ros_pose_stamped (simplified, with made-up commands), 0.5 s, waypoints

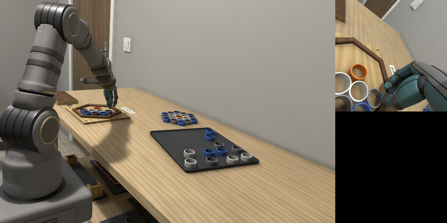R 437 350 49, 10 4 -99, 74 66 10, 10, tips 12 28 104, 18 51 105, 3 51 105. Base. Camera -71 -665 374, 60 75 -28, 79 -60 10
pose: {position: {x: 0.4371, y: 0.3500, z: 0.0485}, orientation: {x: 0.410, y: 0.911, z: 0.038, w: 0.038}}
gripper: {position: 0.0103}
thumb: {thumb_x: 0.0124, thumb_y: 0.0281, thumb_z: 0.1043}
index: {index_x: 0.0180, index_y: 0.0512, index_z: 0.1051}
middle: {middle_x: 0.0030, middle_y: 0.0508, middle_z: 0.1046}
base: {forward: 0.0000, left: 0.0000, turn_left: 0.000}

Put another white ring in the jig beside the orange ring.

pose: {position: {x: 0.4634, y: 0.1496, z: 0.0619}, orientation: {x: 0.580, y: 0.814, z: 0.022, w: 0.020}}
gripper: {position: 0.0107}
thumb: {thumb_x: 0.0125, thumb_y: 0.0282, thumb_z: 0.1043}
index: {index_x: 0.0181, index_y: 0.0514, index_z: 0.1049}
middle: {middle_x: 0.0030, middle_y: 0.0503, middle_z: 0.1046}
base: {forward: 0.0000, left: 0.0001, turn_left: 0.000}
